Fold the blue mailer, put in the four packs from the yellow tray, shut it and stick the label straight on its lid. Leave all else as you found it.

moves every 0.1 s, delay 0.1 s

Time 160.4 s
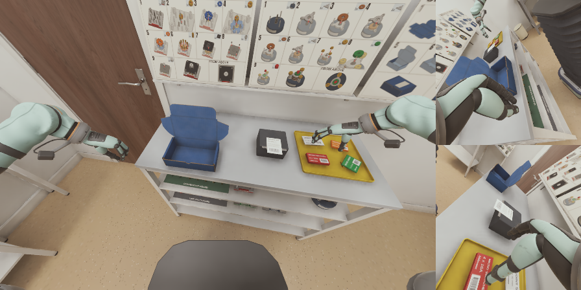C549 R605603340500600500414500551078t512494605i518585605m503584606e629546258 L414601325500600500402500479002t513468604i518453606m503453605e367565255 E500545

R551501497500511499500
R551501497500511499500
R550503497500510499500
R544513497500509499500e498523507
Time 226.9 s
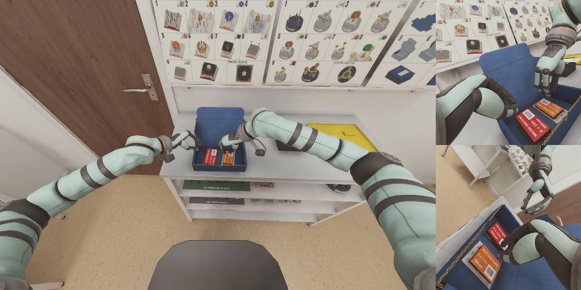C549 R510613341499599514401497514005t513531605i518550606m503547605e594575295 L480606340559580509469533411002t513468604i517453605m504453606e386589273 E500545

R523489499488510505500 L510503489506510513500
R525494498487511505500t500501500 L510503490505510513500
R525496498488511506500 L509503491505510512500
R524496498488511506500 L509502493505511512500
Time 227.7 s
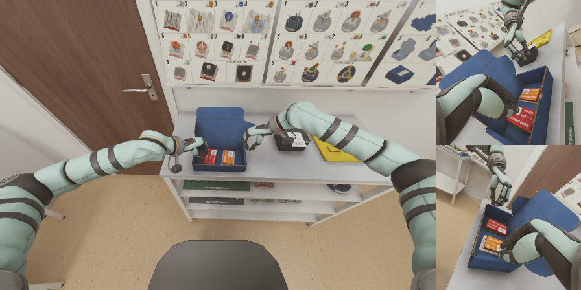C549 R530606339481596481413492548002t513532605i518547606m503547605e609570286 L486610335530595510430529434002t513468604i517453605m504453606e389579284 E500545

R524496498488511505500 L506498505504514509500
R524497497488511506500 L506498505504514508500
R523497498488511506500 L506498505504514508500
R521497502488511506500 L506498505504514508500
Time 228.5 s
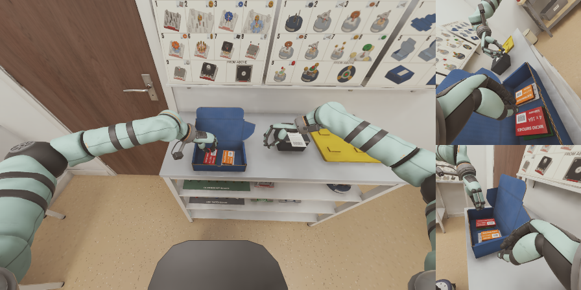C549 R548605343453579460436500576002t513532605i518547606m503547605e617568277 L491610340509599513404512474002t513468604i517453605m504453606e398566297 E500545

R500502532491513506500 L505508504504514508500
R499503534491514505500 L503517503503511506500
R498502534491514505500 L502525502502507504500
R497502533492513506500 L501528500
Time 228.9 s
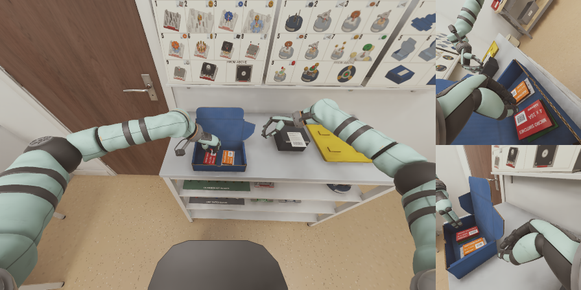C549 R548606357438567459451508587002t513532605i518547606m503547605e610570284 L493616342502599516400503493002t513468604i517453605m504453606e404566301 E500545

R494502531493513506500 L500526499501500501500
R483500519495509503500 L499519499
R473499507498505501500 L499511498
R473498500 L499507498
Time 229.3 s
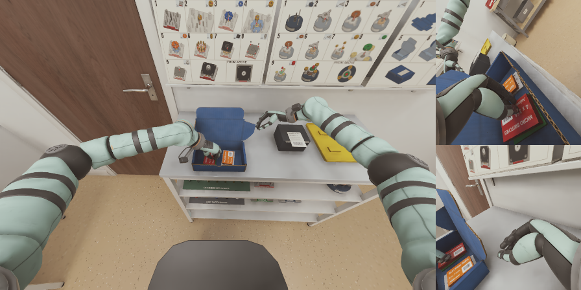C549 R543606369428558463464514592002t513532605i518547606m503547605e601572291 L493627342500598517400501494002t513468604i517453605m504453606e407573300 E500545

R479498496 L499506498
R490498492502502500500 L499506499
R498498488504504500500 Li501499501
R500497482507506500500
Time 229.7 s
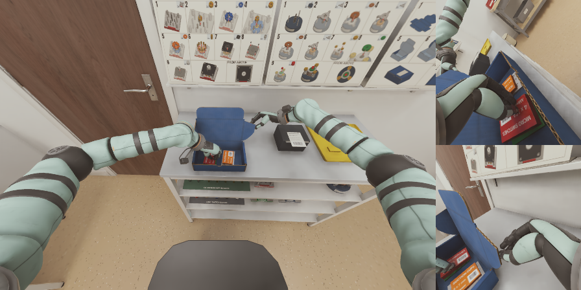C549 R536606367426559467467512594002t513532605i518547606m503547605e601573292 L494627343501598518400502494002t512468604i517454605m504453606e408574300 E500545

R498496478509509500500 Lt501500500
R494496477511511500500e526492477 Li501498501
R489496479512511500500t500497501 Lt501499500
R486497483512509499500 Li501497501
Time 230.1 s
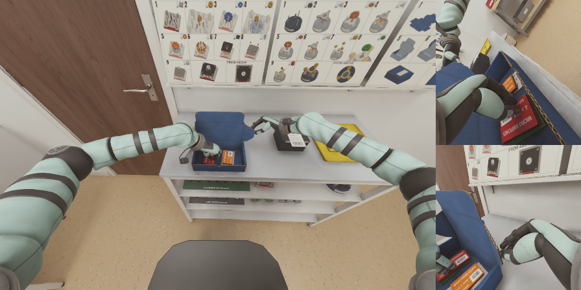C549 R534605359424563488482498598000t512535604i518547606m503547605e612572282 L493627343501598518400502494002t512469605i518455605m504453606e407574300 E500545

R484498486511507499500t502496501 Li501496501
R482498489512505498500t502496501
R482497493514504496500t502496501 Li501496501
R484497497515505495500t501500500 Lt501498500
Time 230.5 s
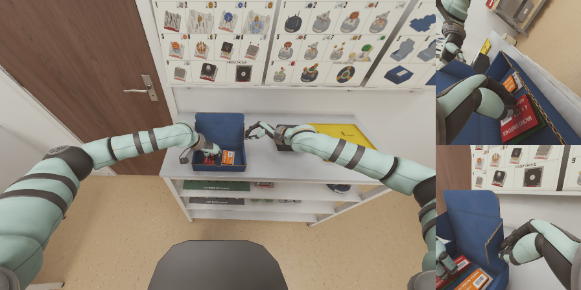C549 R528605354425566507491479597003t513531605i517546605m503547605e615571278 L493627343500598518400502494002t513469605i518455605m504453606e407574300 E500545

R486499500516505494500t500501500
R487500502516505493500 Li500496502
R488500503515505493500
R490501504515504493500 Lt501499499i500496501
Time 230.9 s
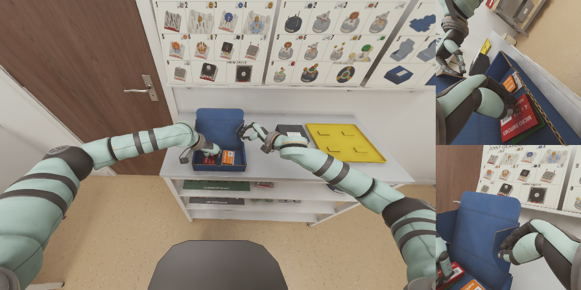C549 R523604354433569528494457590002t513532605i518545605m503547605e609589273 L493627343501598518400502494001t513468605i518454605m504453606e408574301 E500545

R490501505516504492500i501502501
R490502507515504493500i501502500 Li501494501
R491502511514505493500i500502500
R492503513513505493500 Li501494502
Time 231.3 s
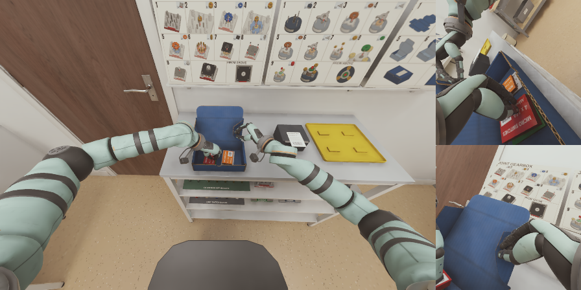C549 R519604357442566547493438578001t513532605i518547605m503545605e601601269 L493627343501598518400502494002t512468604i518454605m504453606e407574301 E500545

R493504514513504494500i499500500m500503501
R494503512511504495500i500499500
R495502510509503496500m500504501
R498501505503501498500m500506503
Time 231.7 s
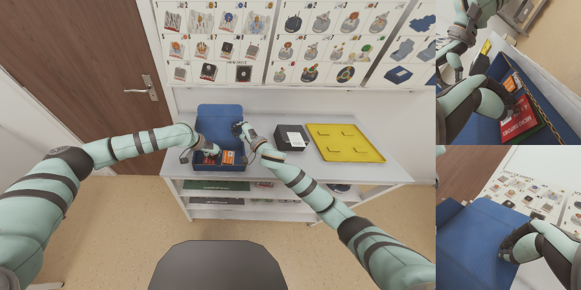C549 R517605362450561562491425566000t513532605i518547605m504543603e591609268 L493627343501598518400502494001t513467604i518454605m504453606e408574301 E500545

R502500499496500501500m500507503 Lt501500501i501493503
R506499494490498505500m500508504
R509498490486497507500
R511498488484497507500m500505502
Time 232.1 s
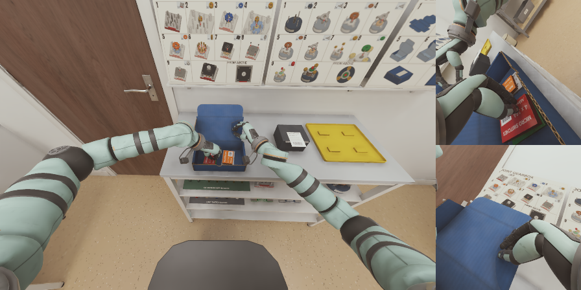C549 R518605360447563556493430571003t513532605i518547605m504547605e593608268 L494627343501598518400502494001t513467605i518455605m504453606e408574301 E500545

R511498487484496507500 L499507499t500501500i501492502
R510498487484496507500e527474505
R509498486484496507500m499500500 Li501491502
R509497486483496507500m499499500 Lt500501500
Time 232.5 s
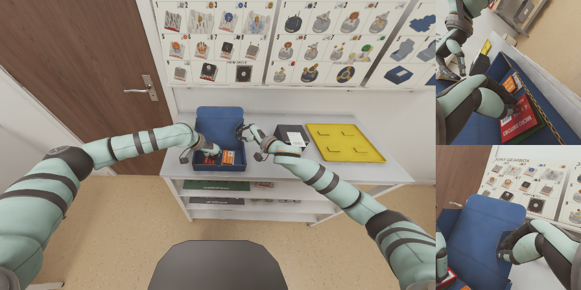C549 R522604354437567538495448585004t513532605i518546605m504551607e604599269 L494627343501598518400502494001t513467605i518455605m504453606e408574301 E500545

R508497485483496506500m500497499
R506497486485497505500m500497499 Li501490502
R505497489488497505500m500497499
R503498493493498503500
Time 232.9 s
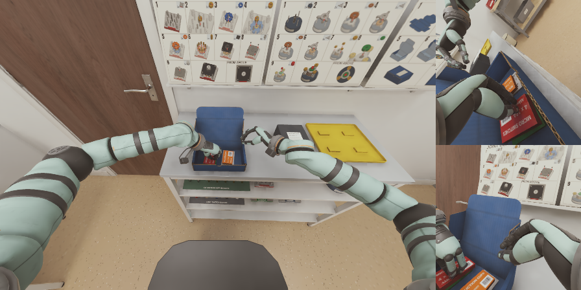C549 R524603347429567519495468595003t513532605i518546605m503548606e613588269 L493627343501598518400502494001t513467604i518455605m504453606e408574301 E500545

R501499498497499501500 Lt500502500i501490502
hold
R500499500 Lt499502501
Lt499503501
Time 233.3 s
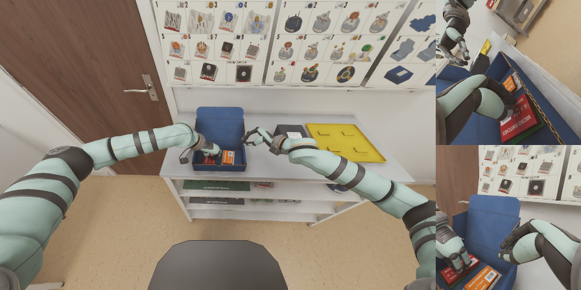C549 R525603345427567515494472596002t513532605i518546605m503547605e615584269 L493627343501598518400502494001t513467604i518453604m504453606e408574300 E500545

Lt500499500i500495502m500501499
R500499499501498498500t500494500i500506500m500506500 L499503499t500501500i500496501m500500499
R501497498503495495500t500489500i500512500m500511500 L499498499t500507500i500492501m500494500
R502496496504492492500t500487500i500513500m500512500 L499491500t500514501i500488501m500488501
R503494494505490489500m500509500 L500483499t500514501i500488501m500487501
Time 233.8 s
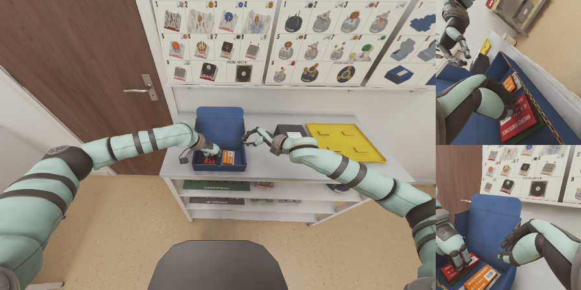C549 R525603345429569513490471595011t513527605i518551605m503551605e616582270 L493627343500598517400501494004t513468604i517451605m504452605e407573300 E500545

R503493493506489487500m501506500 L500479498t500510500i500493500m500491500
R503494493506489487500m500503500 L499478498
R503494493506489487500m500501500 L499478498
R503494494506489487500 L500479498
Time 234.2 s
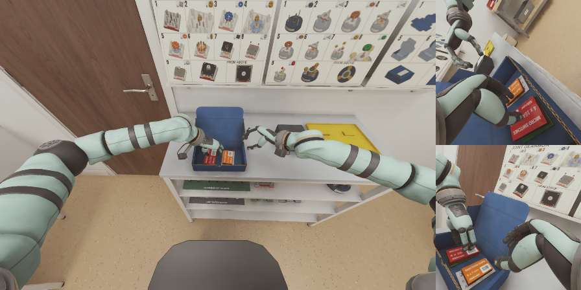C549 R527601342441580510469466589030t513518605i518560605m503561605e619569273 L493619343500598518400501494029t513481604i518440605m504440605e406569301 E500545

R503494494505488487500 L499480499
R503494493505488487500 L498480498
R502494494506489488500 L496479497501501500500
R502494494506488488500 L493479495502501500500
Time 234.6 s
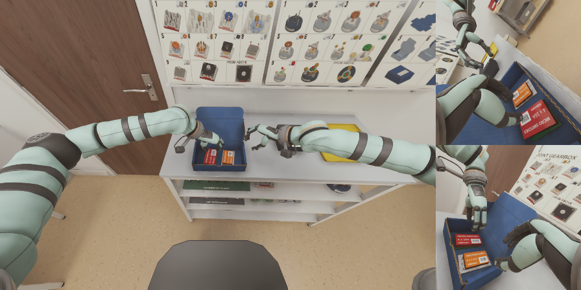C549 R530600339456590508447467578030t513518605i518560605m503561605e620556276 L493610342500598518400501494030t513482604i518439605m504439605e405564302 E500545

R500494496506488488500 L490480494503501500500
R499493498506488488500 L487482493504501500500
R499493501505487488500 L485484492504502500500
R498492503505486489500 L485484491504502500500
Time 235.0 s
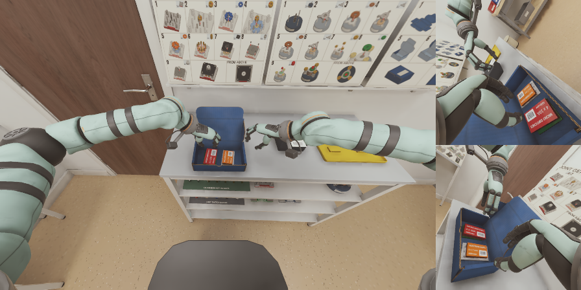C549 R531598338472595511429472564030t513518605i518560605m503561605e619548278 L489602340500597523400502495030t513482604i518439605m504439605e400559300 E500545

R496492506506486490500 L485484493504502501500
R495492508506486491500 L484484497504502501500
R495491510505485491500 L486485504503503501500
R494491511505485491500 L490488513501503501500
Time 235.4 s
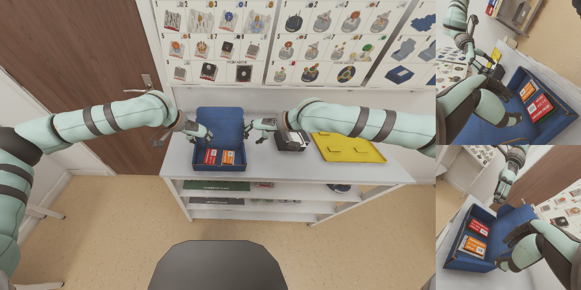C549 R530595341484598514413480545030t513518605i518560605m503561605e616545283 L482595338501596529400501499030t513482604i518439605m504439605e393554296 E500545

R494491512506486492500 L493490518499502501500
R495490513506485492500 L494491520498502501500
R495490513505485492500 L495491520499503501500
R494490512505485492500 L495491520499503500500
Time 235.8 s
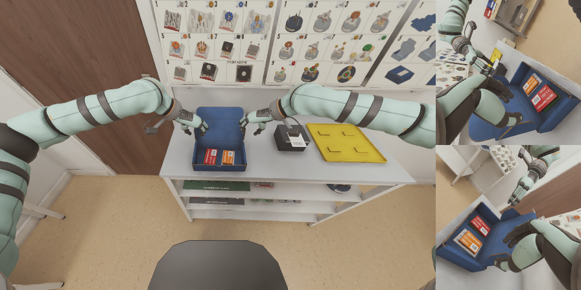C549 R528591347494598520403489521030t513518605i518560605m503561605e610545289 L478591346500596528400500503030t513482604i518439605m504439605e394552297 E500545

R494491510505487493500 L495492517499502500500
R495493508504490494500 L496494513
R497495504503494496500 L498496508500501501500
L499497502
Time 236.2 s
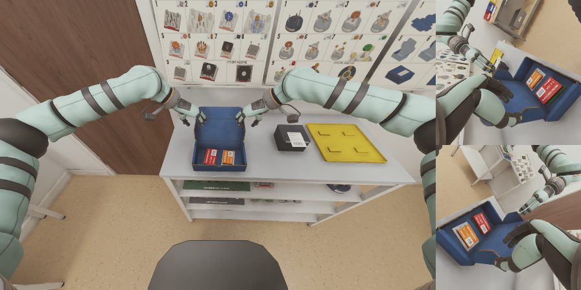C549 R526588353499597525400499501030t513518605i518560605m503561605e603544295 L477588354501596527400500506030t513482604i518439605m504439605e398552299 E500545

R500498499501499499500
hold
R500499499500500500500
hold
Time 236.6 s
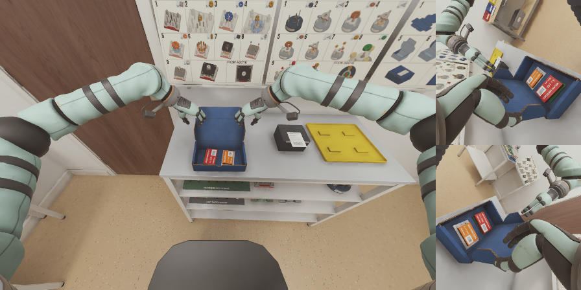C549 R526588353501596527400501498030t513518605i518560605m503561605e602544296 L476588355501596526400499507030t513482604i518439605m504439605e398551300 E500545

R500500499 L500500500
R500503500500501500500 L500504501500499500500
R500508501 L500508502
R500512503 L500512502500499500500
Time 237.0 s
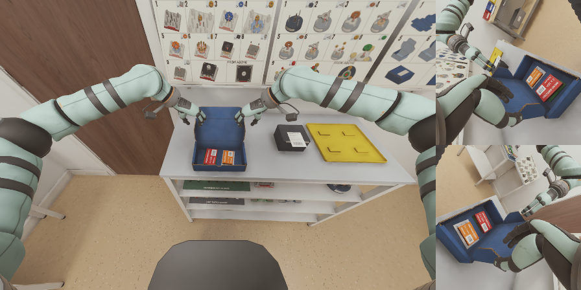C549 R526589354501596527400501499030t513518605i518560605m503561605e602544296 L476589355501596526400499506030t513482604i518439605m504439605e399552300 E500545

R500514504500501501500 L500514503
R500515504 L501515504500499499500
R500515503500501500500 L501515503500498499500
R500512503 L500512502
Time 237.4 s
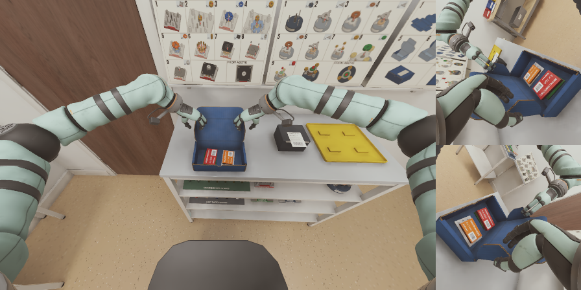C549 R526596356500597526400500500030t513518605i518560605m503561605e602549296 L477596357501597526400500505030t513482604i518439605m504439605e400556300 E500545

R500508502500501500500 L500508501
L500504500
R500500499
hold
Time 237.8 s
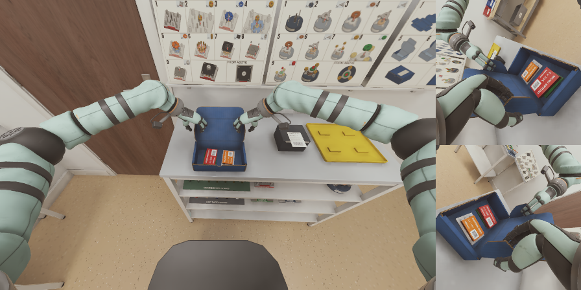C549 R526600357501597526400500501030t513518605i518560605m503561605e601551297 L477600358501597526400500504030t513482604i518439605m504439605e401559300 E500545

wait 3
R498498498 L500498498
hold
L499498498
hold
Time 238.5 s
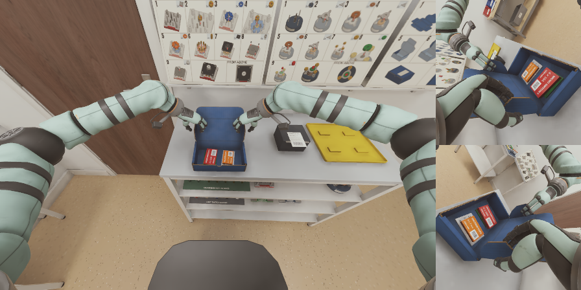C549 R525600357501597526400500501030t513518605i518560605m503561605e600551297 L477600358501597526400500504030t513482604i518439605m504439605e400559300 E500545

hold
Rt500502500m500499500 Li500501500m500501500
Rt500506500i500495500m500495500 Lt500495500i500505500m500505500
Rm500495500
Rt500506500i500495500m500495500 Li500505500m500505500
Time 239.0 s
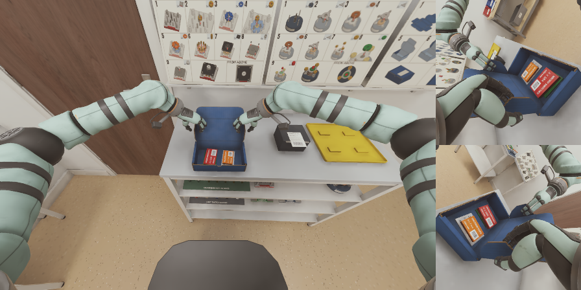C549 R525600357501597526400500501025t513521605i518558605m503558605e600551297 L476600358501597526400500504025t513480604i518442605m504442605e400558300 E500545

Rt500505500i500495500m500495500 Lt500496500i500505500m500505500
Rt500505500i500495500m500495500 Lt500497500i500505500m500505500
Rt500505500i500495500m500495500 Lt500497500i500506500m500505500
Rt500505500i500495500m500495500 Lt500497500i500506500m500505500
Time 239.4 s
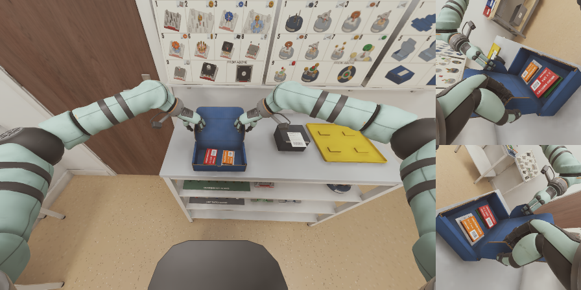C549 R525600357501597526400500501012t513527605i518552605m503552605e600551297 L476600358501597526400500504015t513476604i518448606m504448605e400558300 E500545

Rt500505500i500495500m500494500 Lt500496500i500506500m500505500
Rt500506500i500494500m500494500 Lt500496500i500506500m500505500
Rt500506500i500494500m500494500 Lt500496500i500506500m500506500
Rt500502499i500497499m500499499 Lt500496500
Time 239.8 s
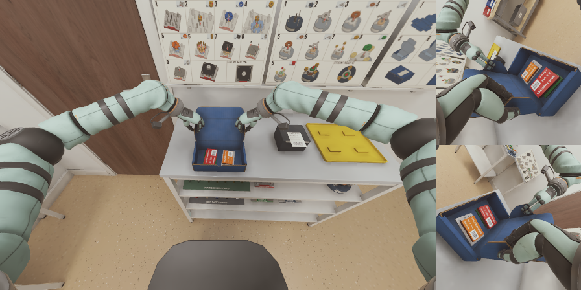C549 R525600357501597526400500501001t513533605i518546606m503546606e600551297 L476600358501597526400500504005t513472604i518455606m504454606e400558300 E500545

Rt501513494i499492496m501496497 Lt500496500m500504499
Rt503524488i498487493m501493495 Lt500495498i500505498
Rt504529484i498483491m501490495 Lt502483493i499511495m500506496
Rt504527485 Lt503474487i498517492m500509495
